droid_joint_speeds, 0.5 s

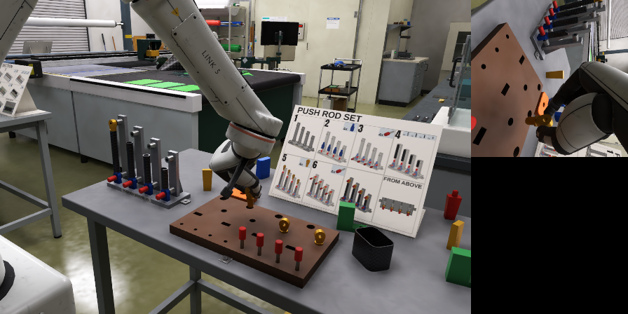R joints 28 26 115 -86 -56 11, 654 -122 88, 63 -11 -77, 18 98 0, 7, tips 21 48 176, 22 87 178, 10 64 89, -14 60 79, -31 59 72. Torso joints 574. Base. Camera -53 -539 462, 79 51 -33, 55 -83 2

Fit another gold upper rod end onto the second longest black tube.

[-0.25, -0.44, 0.33, -0.01, 0.06, 0.17, 1.00, 0.000, 0.000, 0.000, 0.000, 0.000, 0.000, 0.000, 0.000, 0.000, 0.000, 0.000, 0.000, 0.000, 0.000, 0.000, 0.000, 0.000, 0.000, 0.000]
